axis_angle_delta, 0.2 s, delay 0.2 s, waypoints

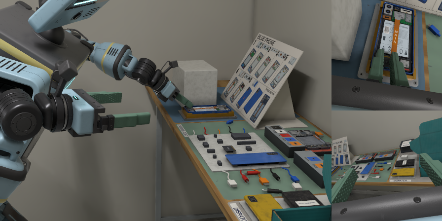R 372 -398 297, 85 53 -7, 52 -85 -8, 110. L 496 546 41, 77 16 -61, 21 -98 0, 12. Base. Camera 471 -1390 585, -3 96 -28, 100 3 1

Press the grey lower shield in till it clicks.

right position: 0.2 0.2 0.0; rotation: -0.70 0.72 0.00 0.1
left position: -0.1 0.0 0.5; rotation: -0.05 0.94 0.35 2.8
base: 0.0 0.0 0.0
